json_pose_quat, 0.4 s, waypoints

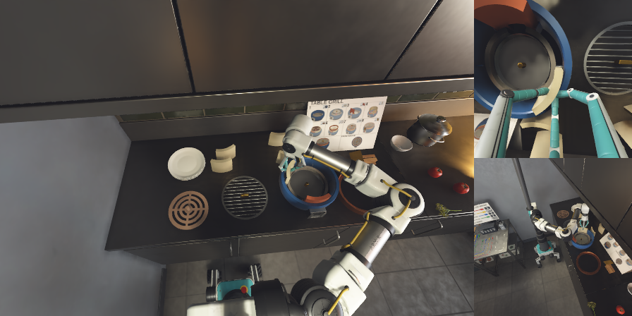R 548 -302 1028, 0 -6 -100, 49 87 -5, 9, tips 0 -15 198, 4 8 196, -4 8 196. Base. Head -6 56. Camera 87 -16 1852, 55 -5 -83, -10 -100 0
{"arm": {"position": [0.548, -0.302, 1.028], "rotation": [0.011, 0.256, 0.966, -0.031], "gripper": 0.009, "thumb": [0.000, -0.015, 0.198], "index": [0.004, 0.008, 0.196], "middle": [-0.004, 0.008, 0.196]}, "base": [0.000, 0.000, 0.000], "head": [-0.100, 0.980]}

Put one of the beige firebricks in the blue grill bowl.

{"arm": {"position": [0.549, -0.300, 1.052], "rotation": [0.007, 0.260, 0.965, -0.029], "gripper": 0.014, "thumb": [0.000, -0.019, 0.198], "index": [0.006, 0.010, 0.197], "middle": [-0.007, 0.010, 0.197]}, "head": [-0.098, 0.978]}
